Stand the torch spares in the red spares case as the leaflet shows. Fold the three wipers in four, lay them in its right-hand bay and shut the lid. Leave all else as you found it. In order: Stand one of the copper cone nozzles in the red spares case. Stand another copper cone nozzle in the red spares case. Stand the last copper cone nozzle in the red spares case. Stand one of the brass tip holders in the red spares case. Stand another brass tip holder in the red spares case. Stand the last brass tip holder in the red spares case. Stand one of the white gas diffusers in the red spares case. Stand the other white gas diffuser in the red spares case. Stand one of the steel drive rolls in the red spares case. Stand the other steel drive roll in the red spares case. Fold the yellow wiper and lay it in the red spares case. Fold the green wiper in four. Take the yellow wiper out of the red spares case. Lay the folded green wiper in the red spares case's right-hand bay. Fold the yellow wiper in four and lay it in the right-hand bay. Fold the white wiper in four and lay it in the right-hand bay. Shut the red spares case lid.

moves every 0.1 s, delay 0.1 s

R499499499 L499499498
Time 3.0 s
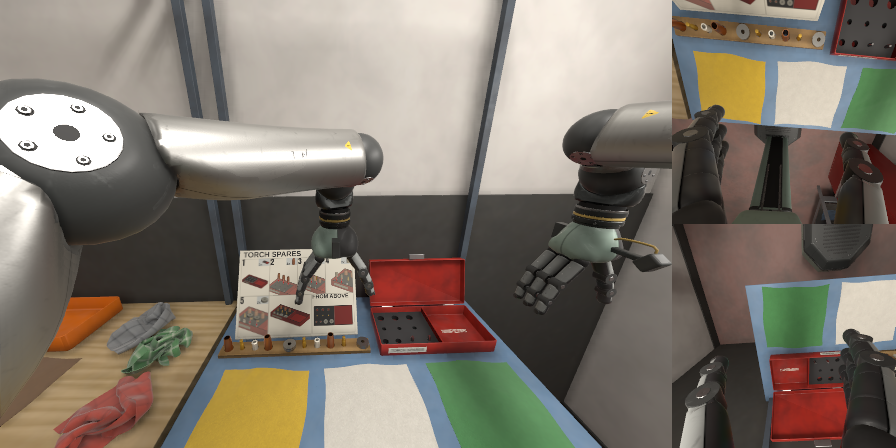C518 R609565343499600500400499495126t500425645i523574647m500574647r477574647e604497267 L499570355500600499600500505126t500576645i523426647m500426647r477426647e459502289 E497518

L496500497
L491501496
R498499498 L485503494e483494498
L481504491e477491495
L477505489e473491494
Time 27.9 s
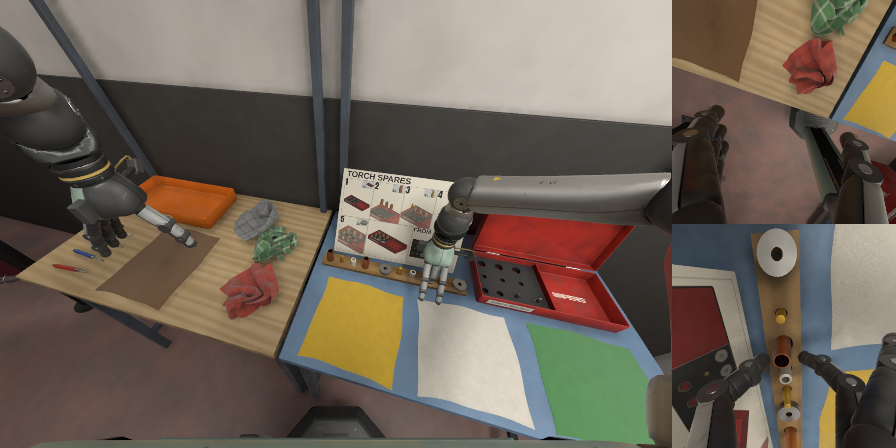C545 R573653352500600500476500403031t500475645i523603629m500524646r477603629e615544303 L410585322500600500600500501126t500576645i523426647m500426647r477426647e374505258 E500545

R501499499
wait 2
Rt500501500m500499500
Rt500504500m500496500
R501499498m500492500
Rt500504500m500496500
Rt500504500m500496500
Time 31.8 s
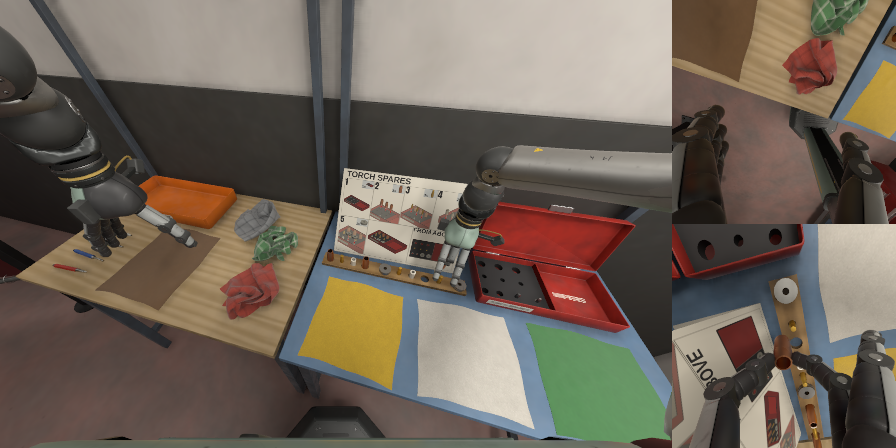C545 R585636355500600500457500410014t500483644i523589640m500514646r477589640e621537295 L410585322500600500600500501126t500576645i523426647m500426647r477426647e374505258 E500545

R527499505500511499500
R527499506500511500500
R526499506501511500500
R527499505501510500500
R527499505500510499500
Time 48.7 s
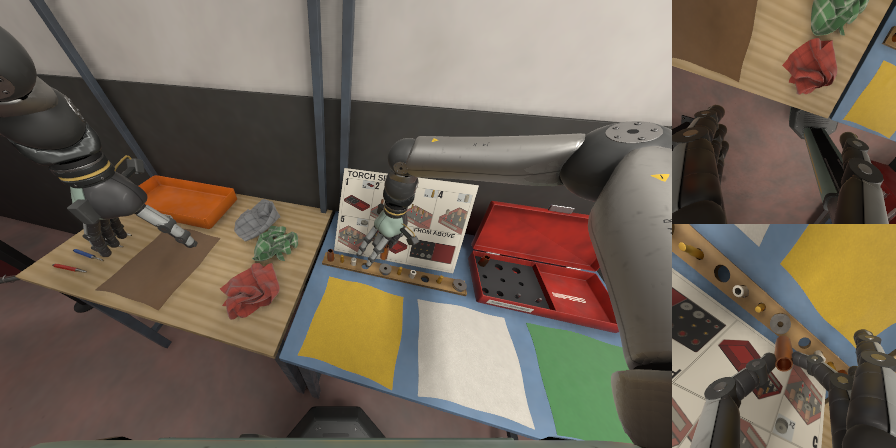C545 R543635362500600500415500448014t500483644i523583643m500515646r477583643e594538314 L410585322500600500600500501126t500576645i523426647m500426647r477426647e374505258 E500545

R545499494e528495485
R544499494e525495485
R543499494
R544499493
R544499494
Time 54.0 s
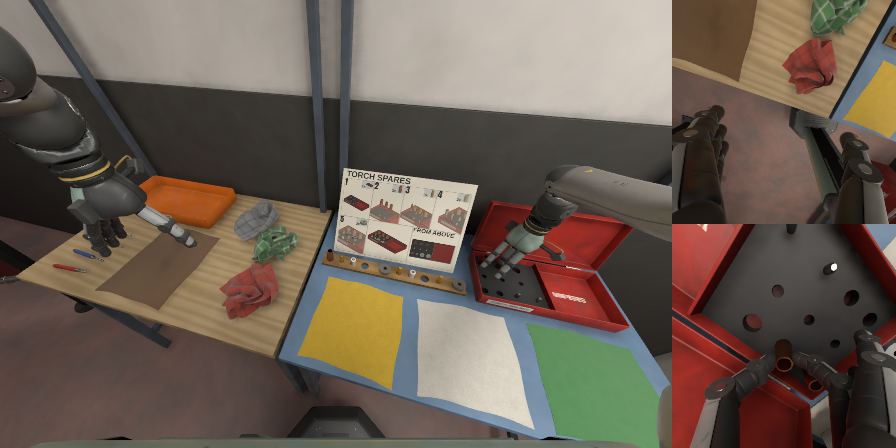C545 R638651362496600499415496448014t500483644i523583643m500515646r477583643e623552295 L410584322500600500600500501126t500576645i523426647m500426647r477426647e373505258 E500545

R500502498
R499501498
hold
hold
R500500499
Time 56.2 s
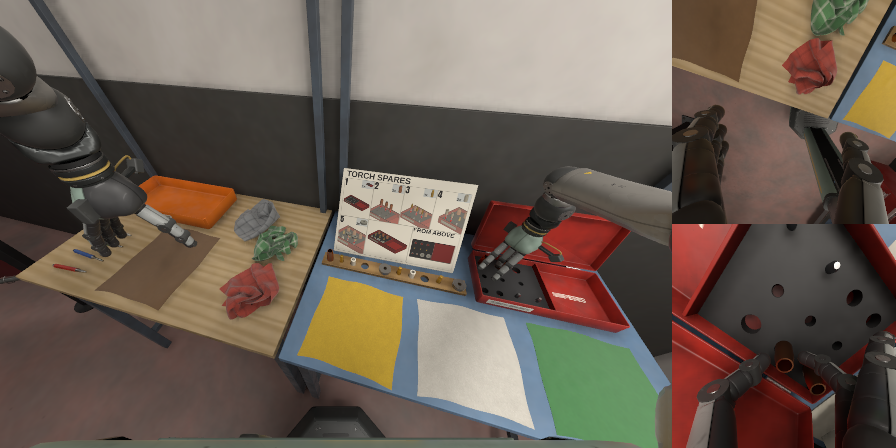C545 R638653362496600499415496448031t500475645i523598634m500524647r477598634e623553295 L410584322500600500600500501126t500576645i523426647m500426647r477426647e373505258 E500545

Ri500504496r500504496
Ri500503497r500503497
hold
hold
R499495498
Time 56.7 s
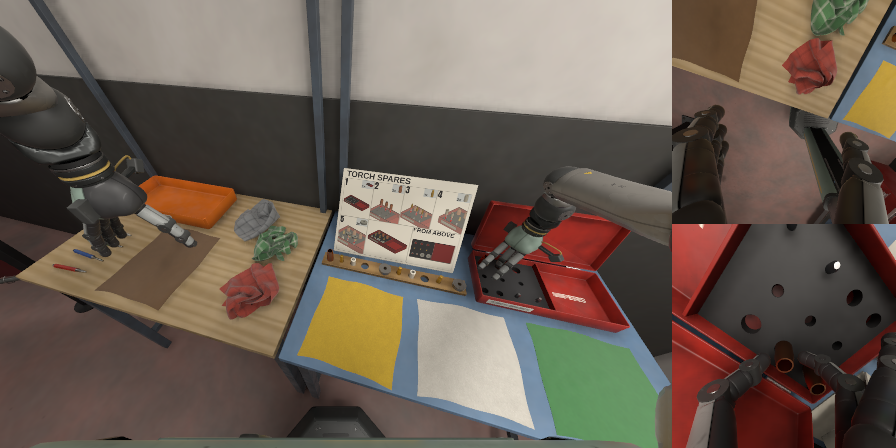C545 R638653362496600499415496448031t500475645i523602629m500524647r477602629e623553295 L410584322500600500600500501126t500576645i523426647m500426647r477426647e373505258 E500545

R499490498
R499485499
R499482500
R497479499
R493478498
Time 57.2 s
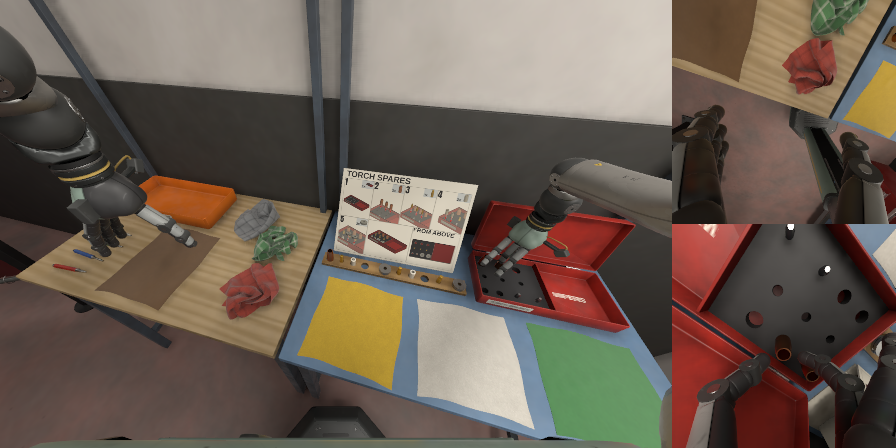C545 R637645362496600499415497448031t500475645i523602629m500524647r477602629e625549294 L410584322500600500600500501126t500576645i523426647m500426647r477426647e373505258 E500545

R484481496
R475486494
R467492493500500499500
R462497492
R458499492500500499500
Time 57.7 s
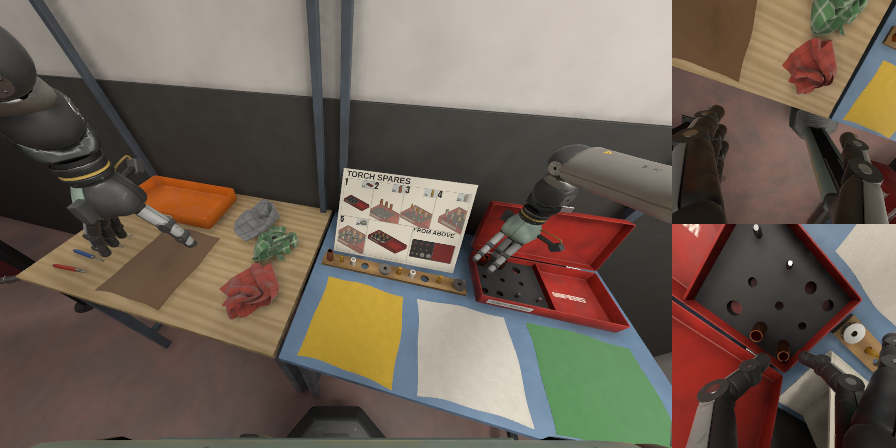C545 R623639360498600499415498448031t500475645i523602629m500524647r477602629e628546289 L410584322500600500600500501126t500576645i523426647m500426647r477426647e373505258 E500545

R457499492501500499500
R456500494501500499500
R455500496e490497512
R455499501e485493517
R456498504e481490520
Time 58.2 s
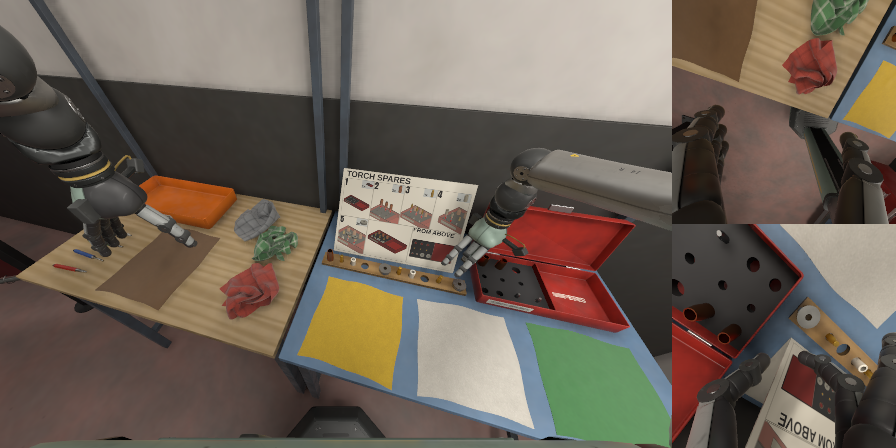C545 R599639358500600500415500448031t500475645i523602629m500524647r477602629e625544293 L410584322500600500600500501126t500576645i523426647m500426647r477426647e373505258 E500545

R456499504e479492521
R455499505
R457499505
R456499505
R457499505
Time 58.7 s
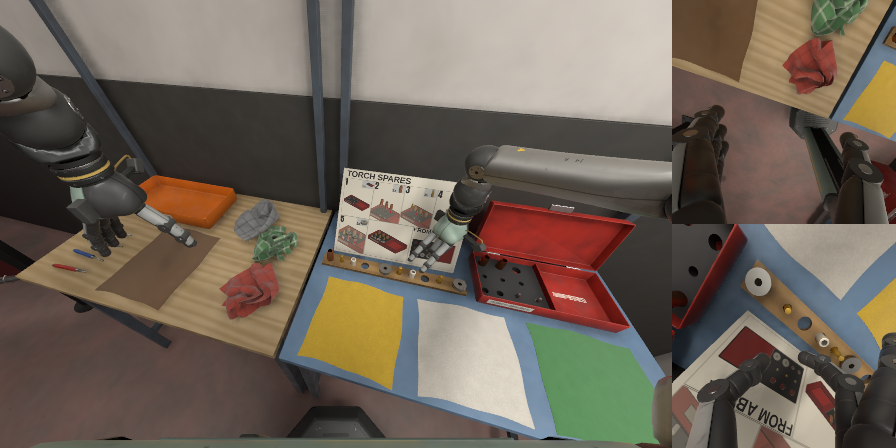C545 R575639360500600500415500448031t500475645i523602629m500524647r477602629e614542303 L410584322500600500600500501126t500576645i523426647m500426647r477426647e374505258 E500545

R456499505
R456499504
R456499505e468495519
R457499505e465490518
R458499505e463493517
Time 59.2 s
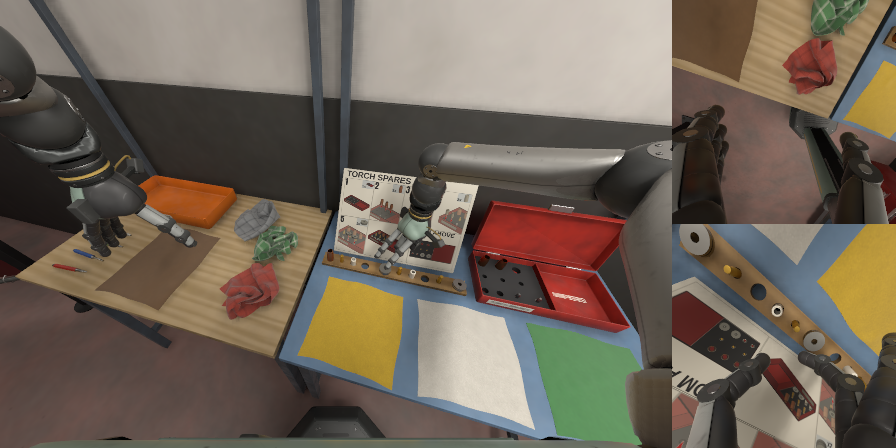C545 R551639363500600500415500448031t500475645i523602629m500524647r477602629e598541313 L410585322500600500600500501126t500576645i523426647m500426647r477426647e374505258 E500545

R457499505e463500516
R457499505
R456499505
R457499505
R457499505
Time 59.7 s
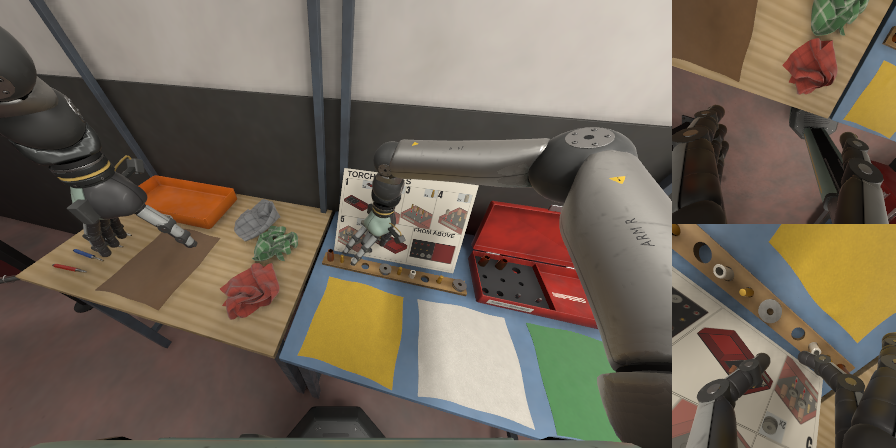C545 R527639367500600500415500448031t500475645i523602629m500524647r477602629e578542320 L410585322500600500600500501126t500576645i523426647m500426647r477426647e374505258 E500545

R458499505501500500500
R460499504
R461499504
R465499504
R470499503
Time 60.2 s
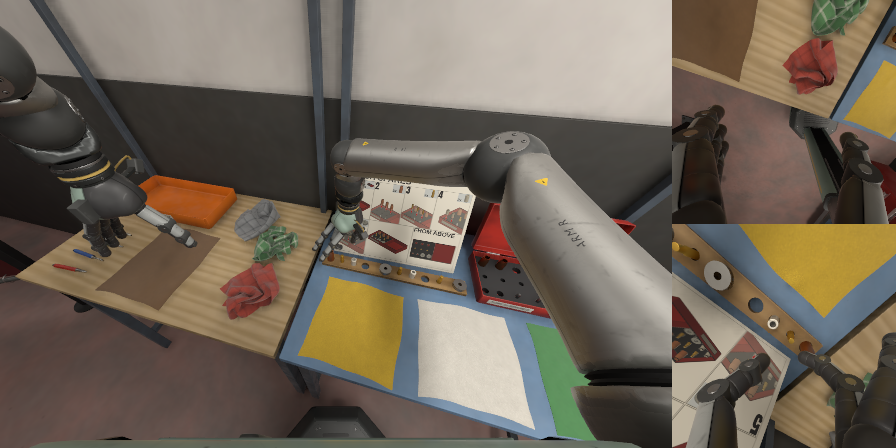C545 R504639369500600500415500448031t500475645i523602629m500524647r477602629e557544322 L410585322500600500600500501126t500576645i523426647m500426647r477426647e374505258 E500545

R475501503
R479504502
R486510501
R494514500
R500513499
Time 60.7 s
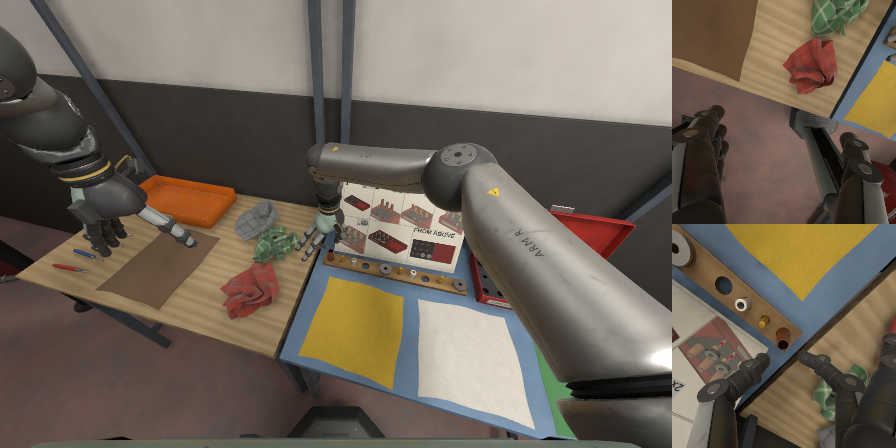C545 R494643371500600500415500448031t500475645i523602629m500524647r477602629e545549321 L410585322500600500600500501126t500576645i523426647m500426647r477426647e374505258 E500545

R502509499
R501505498
hold
hold
hold
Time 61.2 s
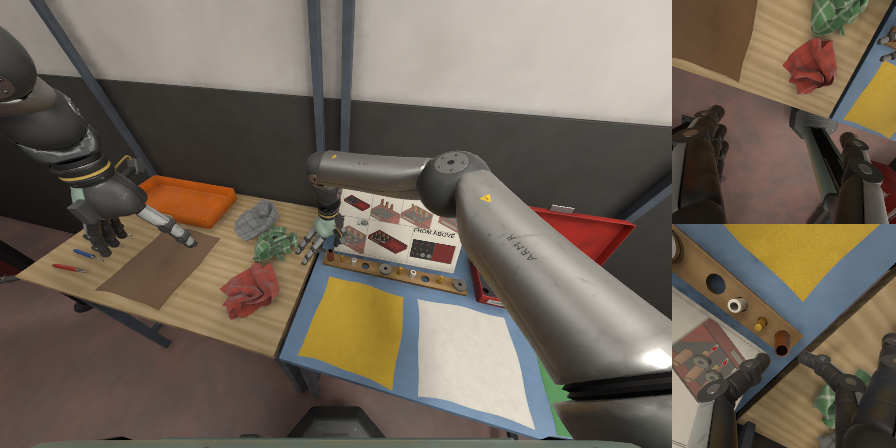C545 R494646371500600500415500448031t500475645i523602629m500524647r477602629e545551321 L410585322500600500600500501126t500576645i523426647m500426647r477426647e374505258 E500545

hold
hold
R503499499
R504499499
hold
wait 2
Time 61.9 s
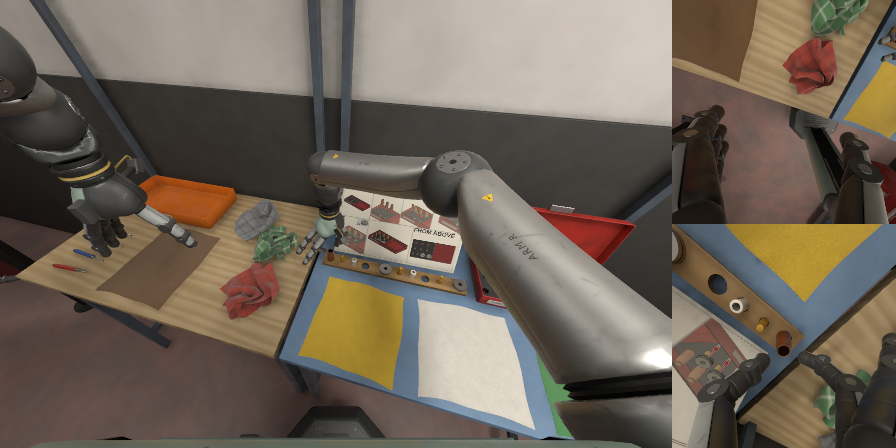C545 R495646371500600500415500448031t500475645i523602629m500524647r477602629e546550322 L410585322500600500600500501126t500576645i523426647m500426647r477426647e374505258 E500545

R501502498
R501505498
R501507499
R501509499
R501510499e493504499
R501509499e494505498
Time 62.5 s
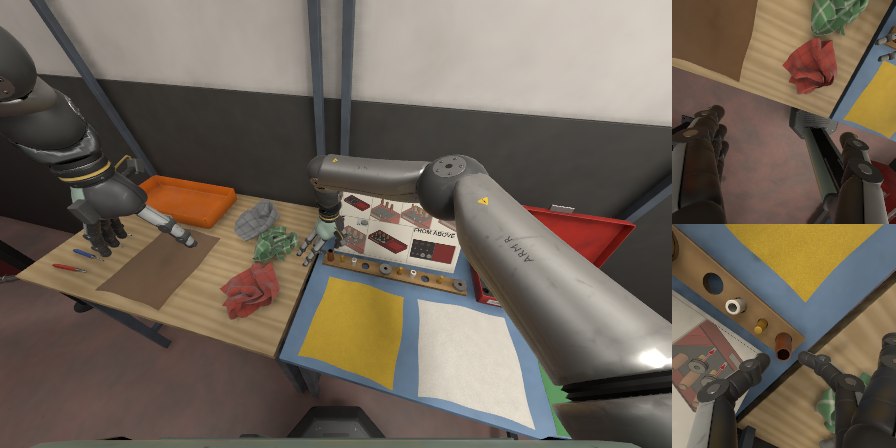C545 R495650371500600500414500448031t500475645i523602629m500524647r477602629e545553321 L410585322500600500600500501126t500576645i523426647m500426647r477426647e374505258 E500545

R501507498e496506498
R502506498
R502502499
hold
hold
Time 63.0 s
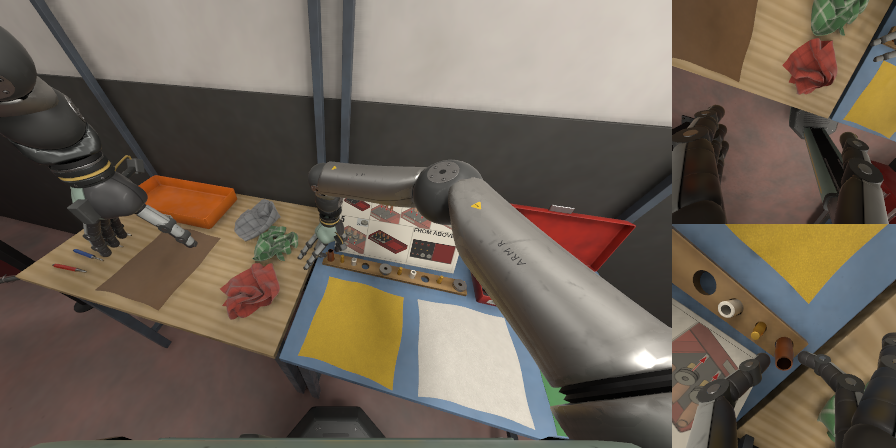C545 R495653371500600500415500448031t500475645i523602629m500524647r477602629e544554321 L410585322500600500600500501126t500576645i523426647m500426647r477426647e374505258 E500545

R501499498t500502500m500498500
Rt500505500m500495500
hold
Rt500505500m500495500
Rt500505500m500495500
Rt500505500m500495500
Rt500503499i500499501m500496499r500499501
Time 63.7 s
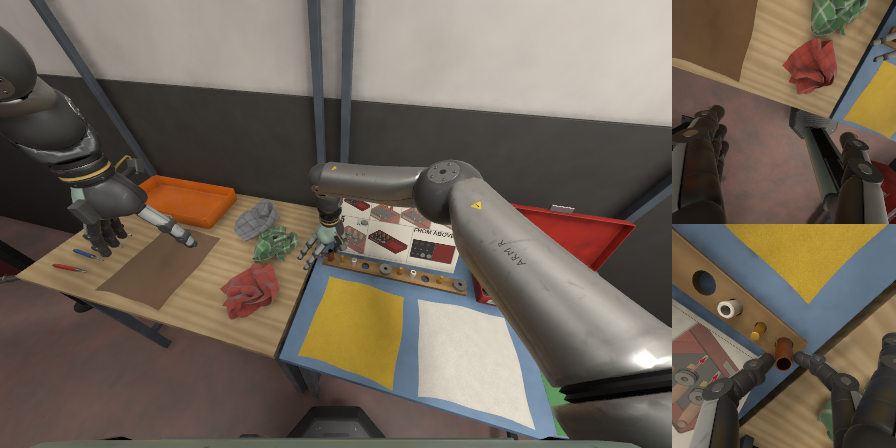C545 R495653371500600500415500448019t500481645i523602629m500517647r477602629e544554321 L410585322500600500600500501126t500576645i523426647m500426647r477426647e374505258 E500545

Rt500507497i500496504m500490496r500496504
Rt500510496i500494505m500485494r500494505
Rt500510496i500494505m500485494r500494505
Ri500494505m500485494r500494505
Rt500510496i500494505r500494505
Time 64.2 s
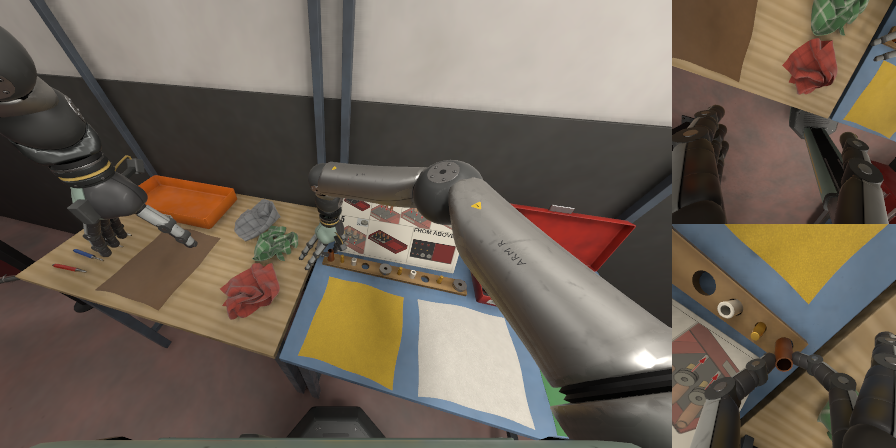C545 R495653371500600500415500448014t500483644i523597634m500515646r477597634e544554321 L410585322500600500600500501126t500576645i523426647m500426647r477426647e374505258 E500545

Ri500493505r500493505
Rm500485494
hold
Ri500496502r500496503
Ri500495503r500495503
hold
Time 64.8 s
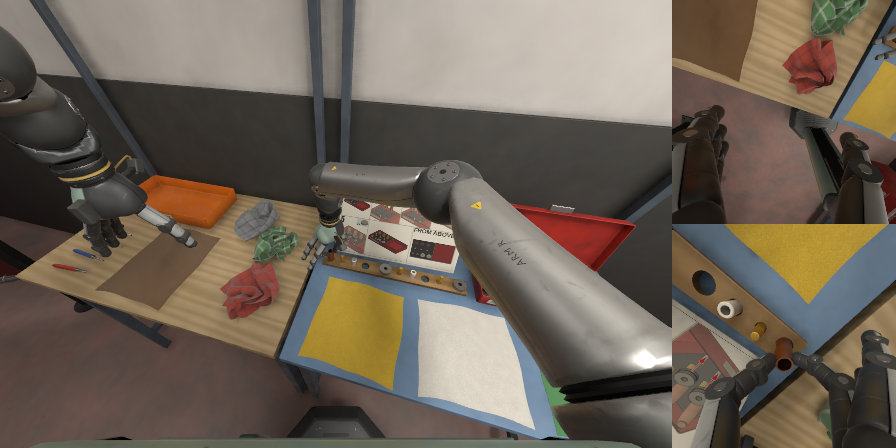C545 R495653371500600500415500448014t500483644i523588640m500515646r477589640e544554321 L410585322500600500600500501126t500576645i523426647m500426647r477426647e374505258 E500545

Ri500495503r500499500
Rr500499500
Rr500498501
Rr500496502
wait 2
R501495499r500497501
R501490499
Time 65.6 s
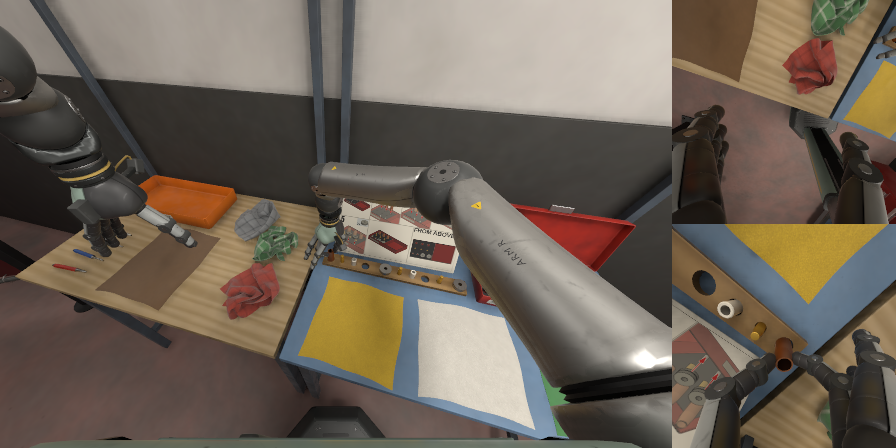C545 R495653371500600500415500448014t500483644i523582644m500515646r477581644e544554321 L410585322500600500600500501126t500576645i523426647m500426647r477426647e374505258 E500545

R501486498
R501483498t500509497r500498501
R501480499
R502478498
R504475498
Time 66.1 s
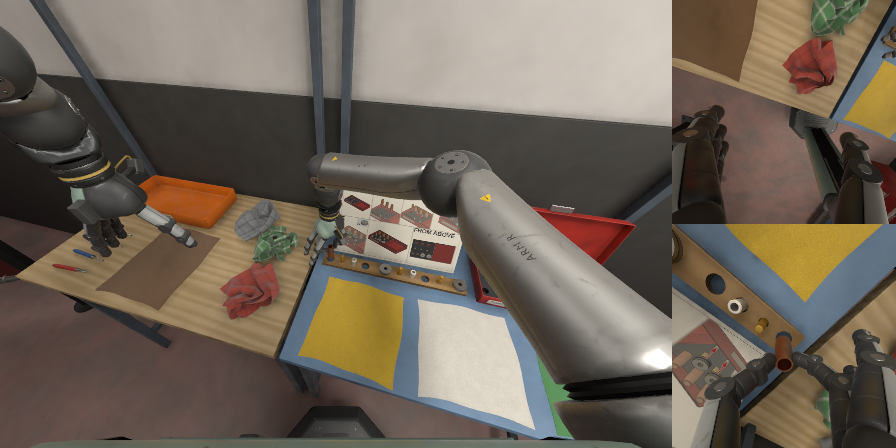C545 R495645371500600500415500448014t500483644i523582644m500515646r477578645e546548321 L410585322500600500600500501126t500576645i523426647m500426647r477426647e374505258 E500545

R509474498
R518478496e516483500
R529487494e525482500
R537493493e531487500
R541497493e536492499
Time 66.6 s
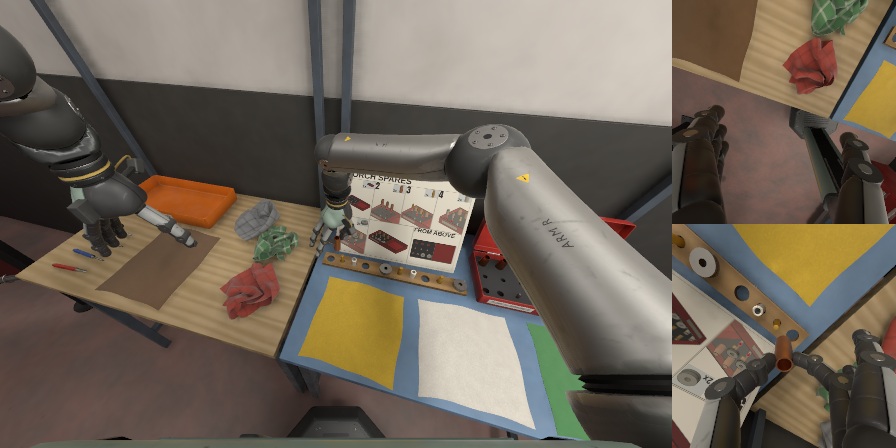C545 R504635369500600500415500448014t500483644i523582644m500515646r477578645e559539321 L410585322500600500600500501126t500576645i523426647m500426647r477426647e374505258 E500545

R543499492
R544500492
R544499492499500500500
R544499492
R543499492
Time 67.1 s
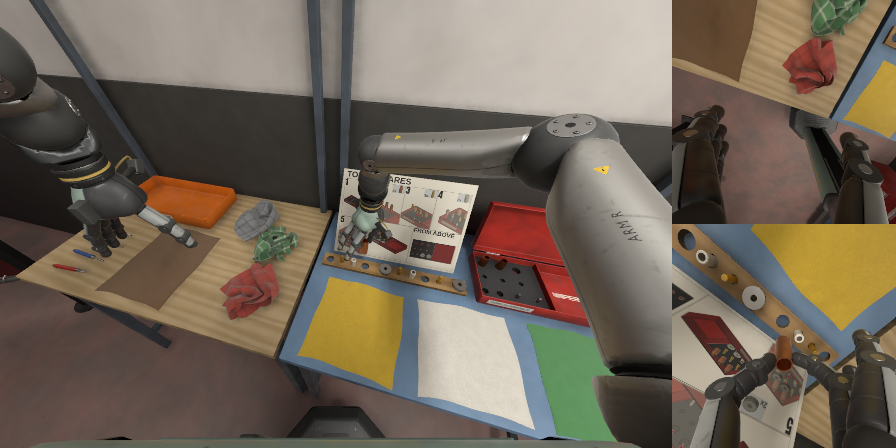C545 R527635366500600500415500448014t500483644i523582644m500515646r477578645e581537318 L410585322500600500600500501126t500576645i523426647m500426647r477426647e374505258 E500545

R544499492e532496489
R545499492e531495487
R544499492
R544499492
R543499492
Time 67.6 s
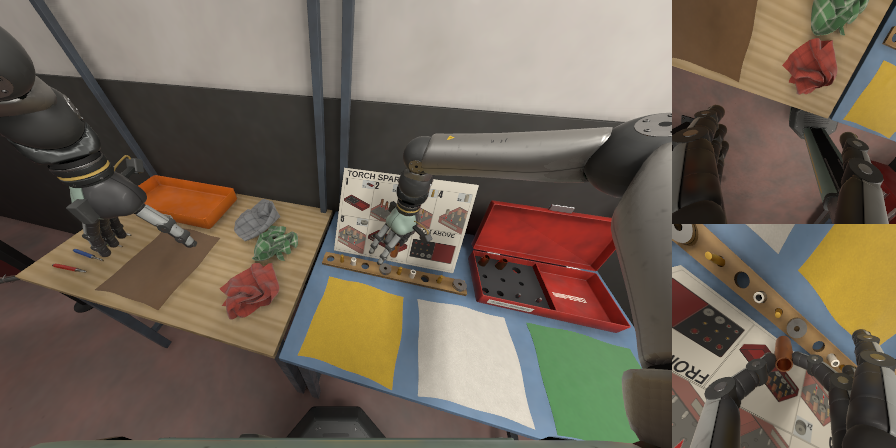C545 R551634363500600500415500448014t500483644i523582644m500515646r477578645e600535311 L410584322500600500600500501126t500576645i523426647m500426647r477426647e374505258 E500545

R543499492
R544499492
R544499492
R544499492
R543499492
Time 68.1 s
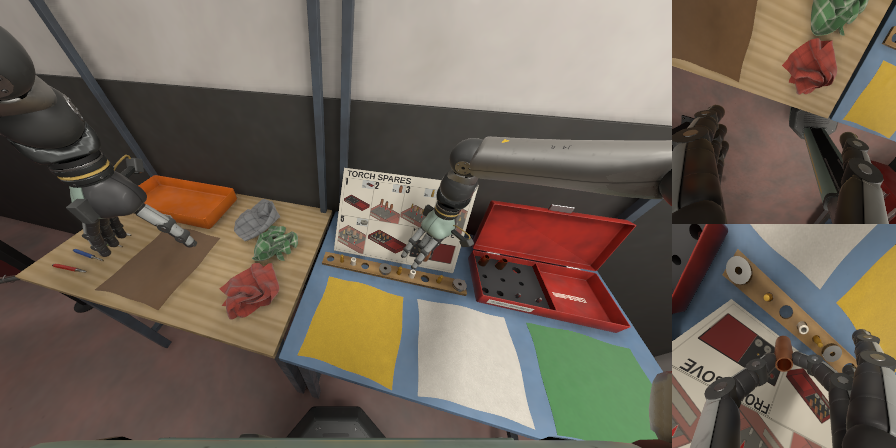C545 R575634359499600500415500448014t500483644i523582644m500515646r477578645e615536301 L410584322500600500600500501126t500576645i523426647m500426647r477426647e374505258 E500545

R544499493
R543499493
R544499492
R543499492
R543499493
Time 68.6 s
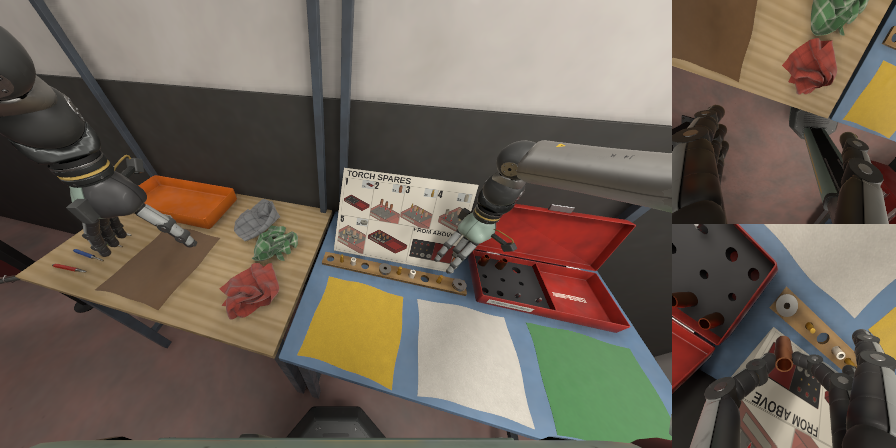C545 R599634356499600500415500448014t500483644i523582644m500515646r477578645e626537290 L410584322500600500600500501126t500576645i523426647m500426647r477426647e374505258 E500545

R544499495e509501489
R543499498500500500500e505499493
R543499502500500501500
R544499503
R543498503500500501500
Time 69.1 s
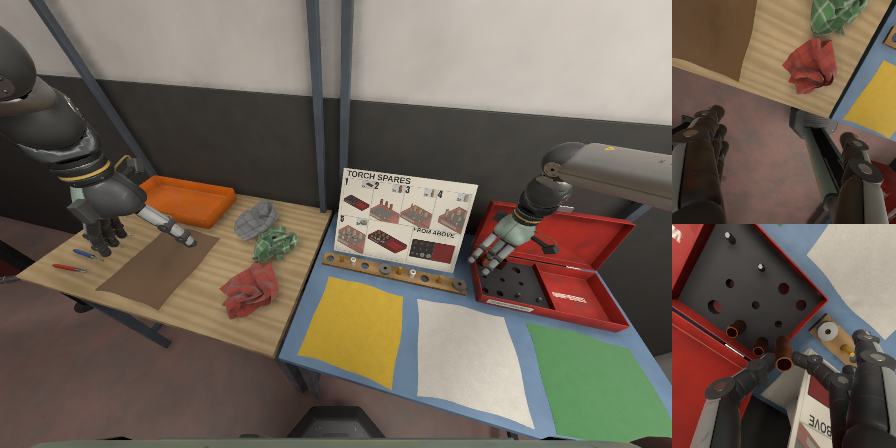C545 R623634356498600500415498448014t500483644i523582644m500515646r477578645e629538286 L410584322500600500600500501126t500576645i523426647m500426647r477426647e374505258 E500545

R541499503500500501500
R537499503500500501500
R534499503
R531501502500500500500
R526504503500500501500
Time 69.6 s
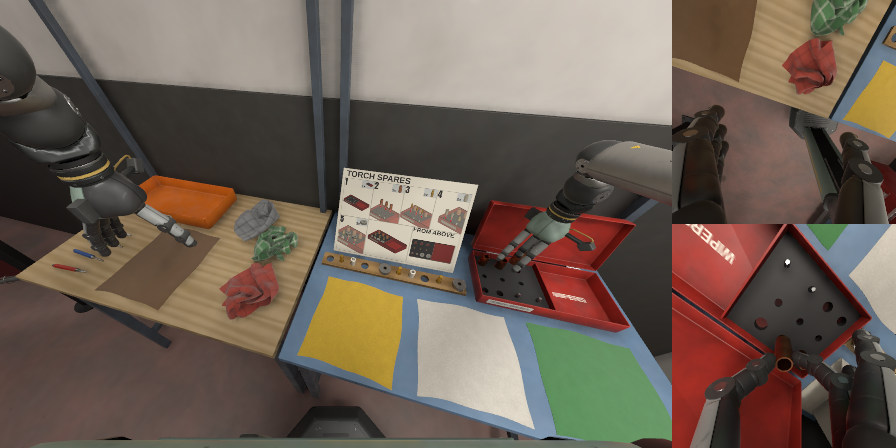C545 R644635358495600500415496448014t500483644i523582644m500515646r477578645e626541290 L410584322500600500600500501126t500576645i523426647m500426647r477426647e373505258 E500545

R519510501e489517516
R511515500
R505517499
R501515499
R499511499
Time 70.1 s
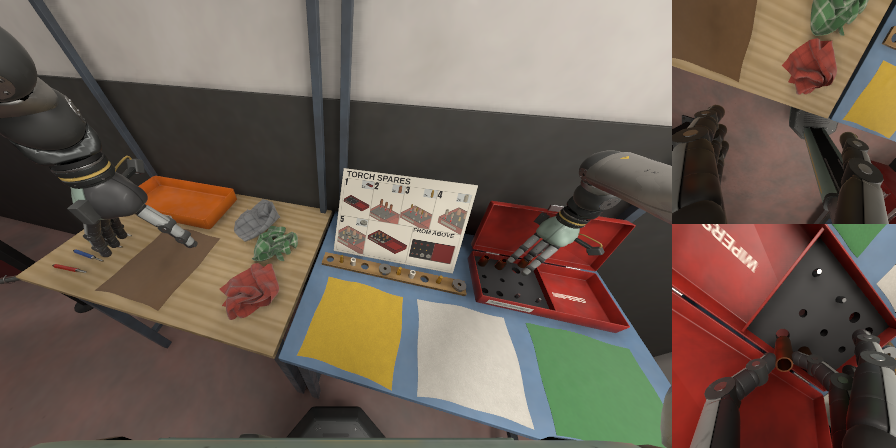C545 R651643359494600499415495448014t500483644i523582644m500515646r477578645e623549295 L410585322500600500600500501126t500576645i523426647m500426647r477426647e373505258 E500545

R499508498
R499504498
hold
hold
R499498499
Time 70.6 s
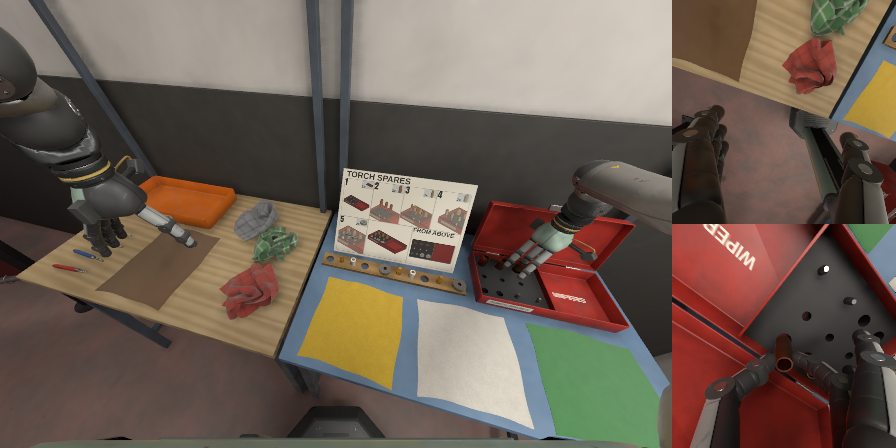C545 R652646359494600499415495448014t500483644i523582644m500515646r477578645e623550295 L410585322500600500600500501126t500576645i523426647m500426647r477426647e373505258 E500545

hold
R498500499
R498501498500500499500
R497502498501500499500
R498502498501500499500
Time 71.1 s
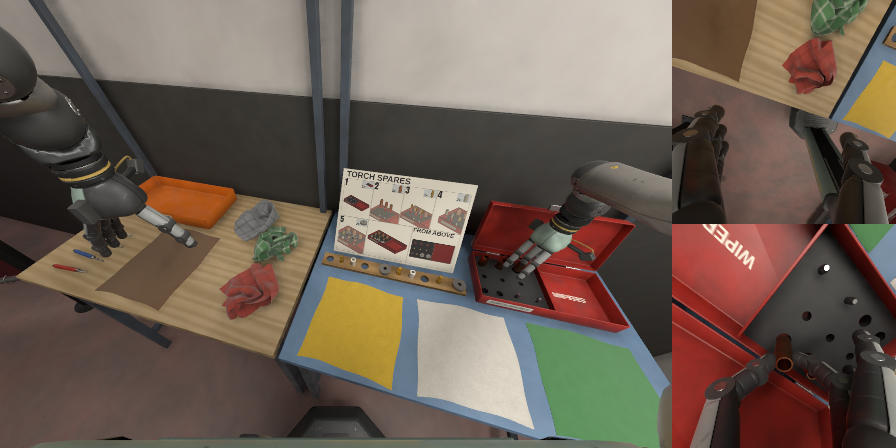C545 R651647359495600500415496448014t500483644i523582644m500515646r477578645e624551294 L410585322500600500600500501126t500576645i523426647m500426647r477426647e373505258 E500545

R499502498
R499502499
R499502499
R498502499
R499502499
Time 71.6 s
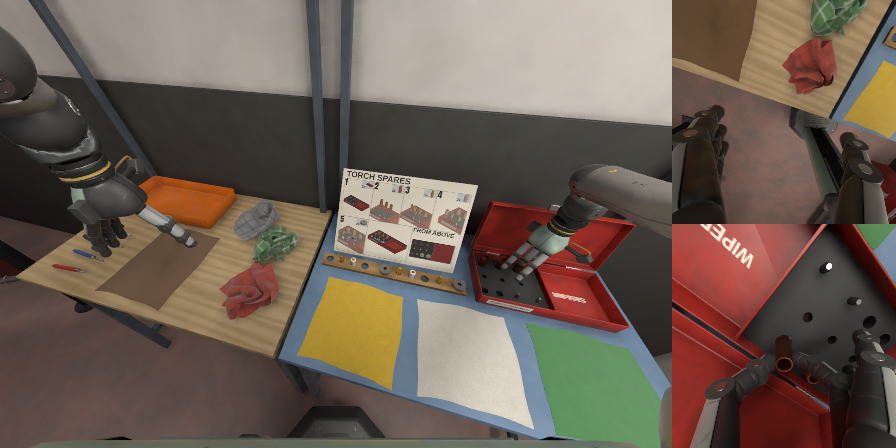C545 R651649359496600500415496448014t500483644i523582644m500515646r477578645e624551294 L410585322500600500600500501126t500576645i523426647m500426647r477426647e373505258 E500545

R499502499e497509504
R499502498e498510503
R500503498
R499502499
R499502499
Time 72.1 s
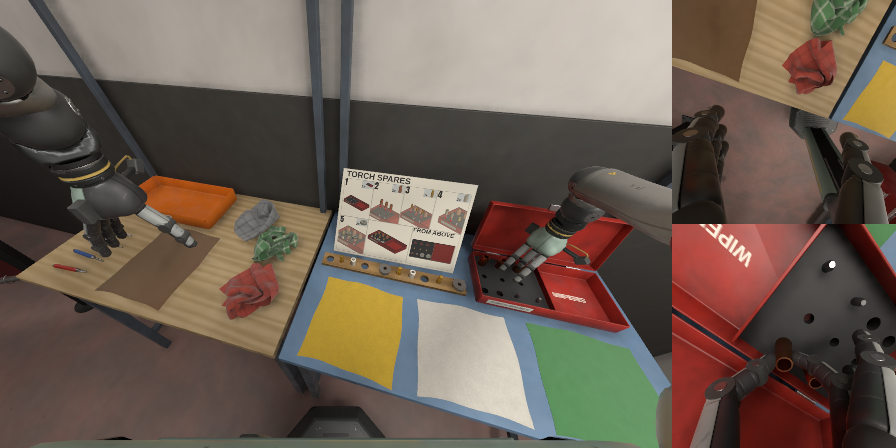C545 R651651359496600500415496448014t500483644i523582644m500515646r477578645e624554295 L410585322500600500600500501126t500576645i523426647m500426647r477426647e373505258 E500545

R499502499
R499502499
R499502498
R499502498
hold
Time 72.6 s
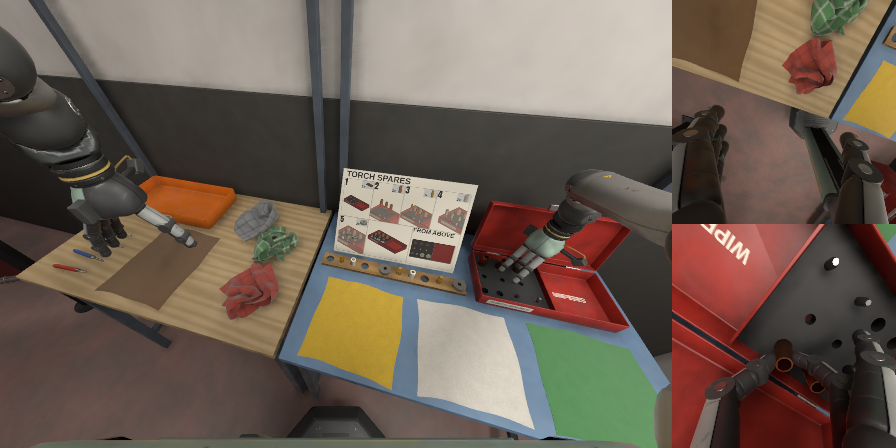C545 R651653359496600500415496448014t500483644i523582644m500515646r477578645e624555295 L410585322500600500600500501126t500576645i523426647m500426647r477426647e373505258 E500545

hold
Rt500505498m500492497
Rt500501500m500499500
Rt500499500m500501500
Rt500499500
Rt500499500m500501500
Rt500499500m500501500
Rt500495500m500505500
hold
Rm500503500
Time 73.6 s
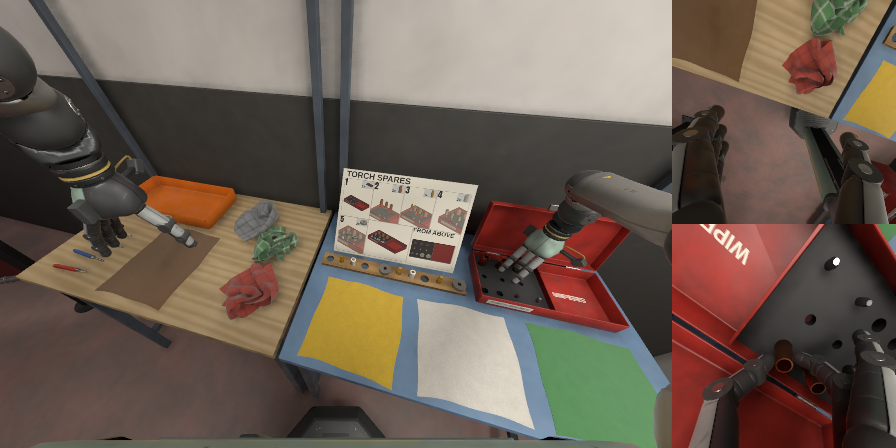C545 R651653359496600500415496448024t500479645i523582644m500520646r477578645e624555295 L410585322500600500600500501126t500576645i523426647m500426647r477426647e373505258 E500545

Ri500510494m500502500r500512494
Ri500512492r500514492
Rt500499500i500512492r500514492
Ri500510493r500513491
Ri500510492r500512491
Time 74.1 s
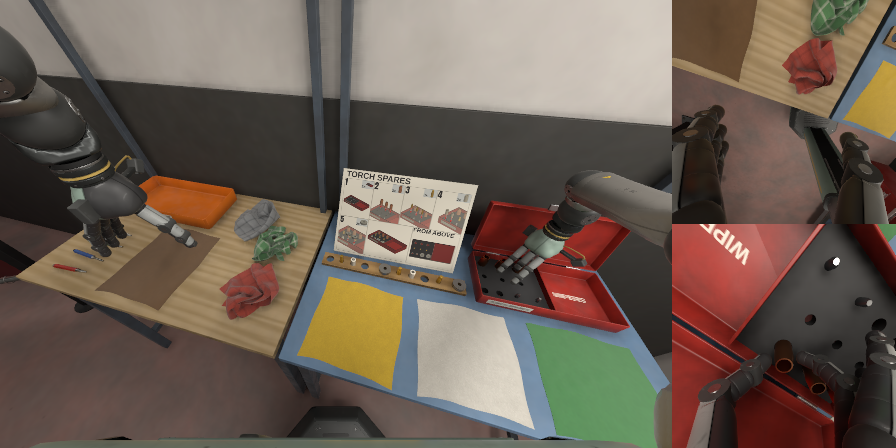C545 R651653359496600500415496448028t500476645i523595636m500522646r477593637e624555295 L410585322500600500600500501126t500576645i523426647m500426647r477426647e373505258 E500545

hold
Rr500506495
hold
Ri500501499
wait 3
R497499499
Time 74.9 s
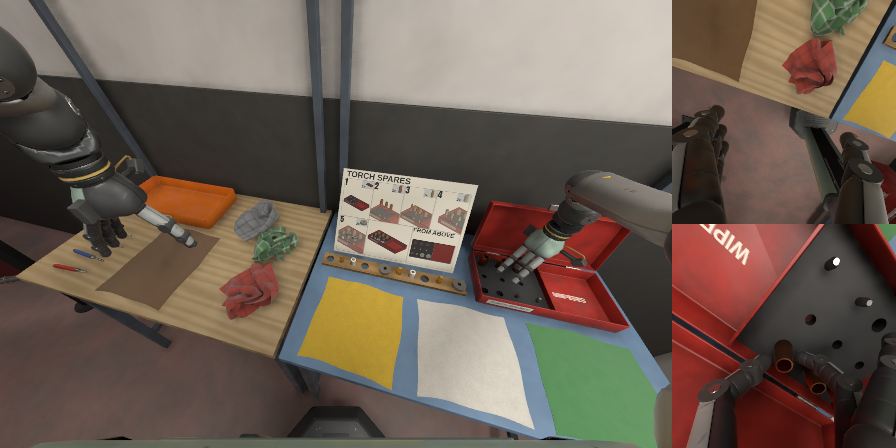C545 R651653359496600500415496448028t500476645i523602629m500522646r477603629e624555295 L410585322500600500600500501126t500576645i523426647m500426647r477426647e373505258 E500545

hold
hold
R499499498
hold
hold
R499494499
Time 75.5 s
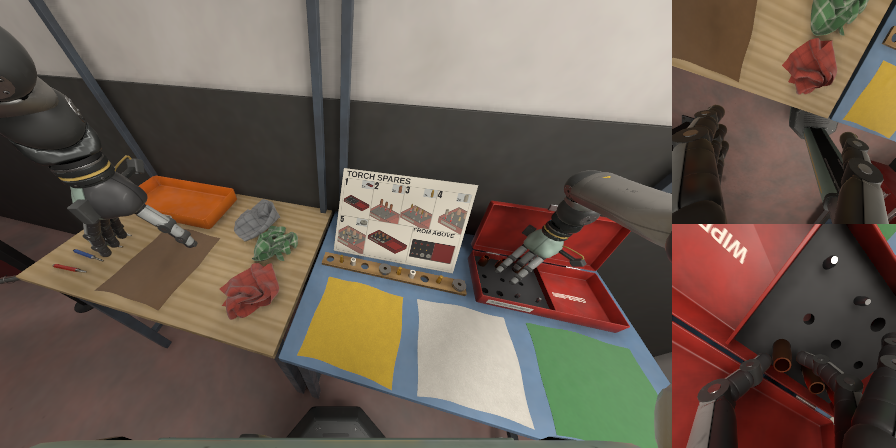C545 R650653359496600500415496448028t500476645i523602629m500522646r477603629e624555295 L410585322500600500600500501126t500576645i523426647m500426647r477426647e373505258 E500545

R499489498
R498482498
R497477498
R490477496500498500500
R480479494499495500500
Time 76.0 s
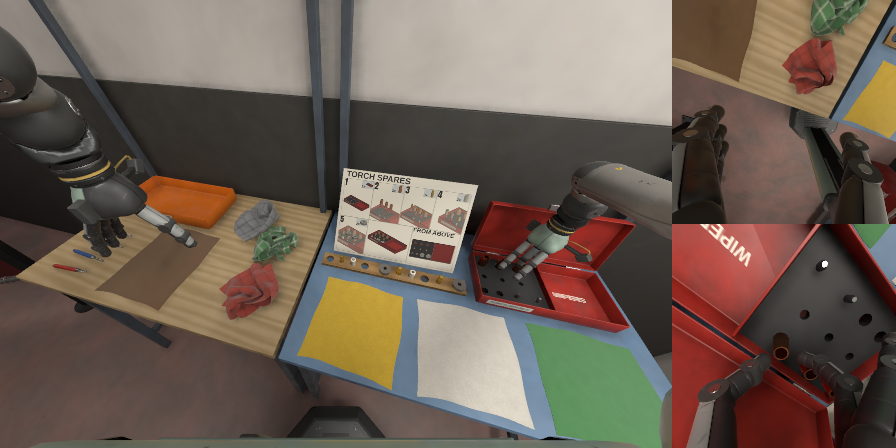C545 R649645359496600500415497447028t500476645i523602629m500522646r477603629e626550291 L410585322500600500600500501126t500576645i523426647m500426647r477426647e373505258 E500545

R470486492498491501500
R461494490498489502500
R457499489498488502500
R457500488497488501500
R457499490498487501500
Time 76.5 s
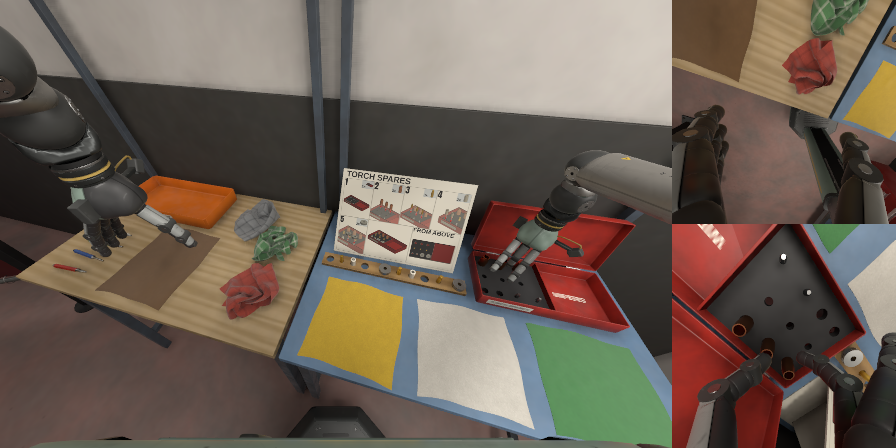C545 R631641354495600496426494433028t500476645i523602629m500522646r477603629e630546287 L410585322500600500600500501126t500576645i523426647m500426647r477426647e373505258 E500545

R458499492498487502500
R459499493498486502500e494494507
R459499495499485501500
R459499496499485501500
R458499497499485501500
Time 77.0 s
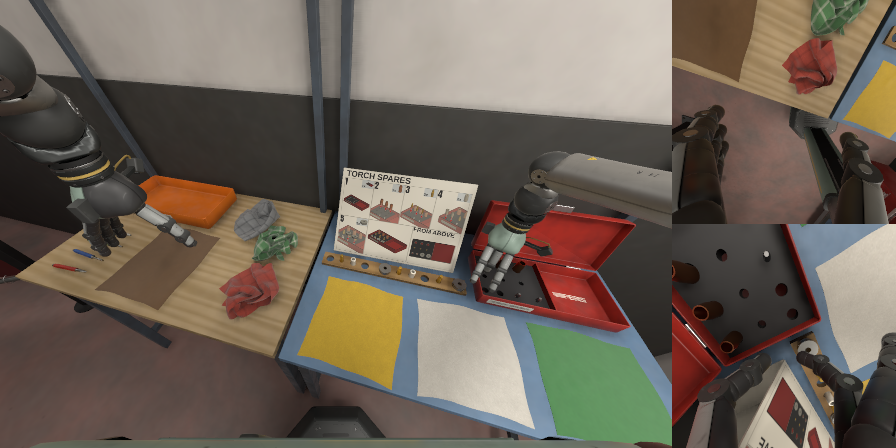C545 R608640351495600492447491416028t500476645i523602629m500522646r477603629e628544290 L410584322500600500600500501126t500576645i523426647m500426647r477426647e374505258 E500545

R459499496499485501500
R459499496499485501500
R465502497499486501500
R472506497499488501500
R482512498499493501500
